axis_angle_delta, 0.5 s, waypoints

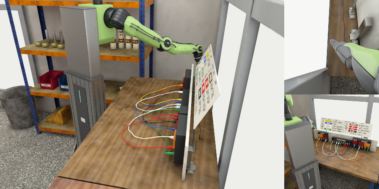R 591 -561 64, 61 -33 -72, -79 -16 -59, 29, tips 56 104 74, 26 143 97, 5 154 101, -17 145 97. Base. Camera -984 -1196 697, 70 57 -44, 63 -78 0

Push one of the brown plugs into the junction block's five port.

position: 3.3 4.9 0.0; rotation: -0.02 0.02 1.00 13.1; gripper: 2.9; thumb: 0.0 0.0 0.0; index: 0.0 0.0 0.0; middle: 0.0 -0.1 0.1; ring: 0.0 0.0 0.0
